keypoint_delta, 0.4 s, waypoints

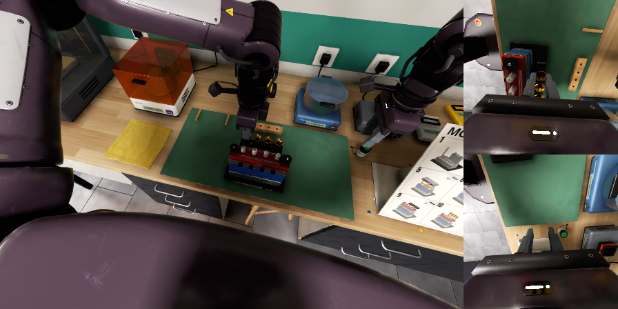R 357 399 290, 0 100 0, 24 0 97, 30. L 45 438 337, 0 100 0, 25 0 97, 18. Base. Camera 1355, 0 86 51, 100 0 0

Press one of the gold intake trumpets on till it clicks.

R500500500 L500504500499500493502500506 B500500500
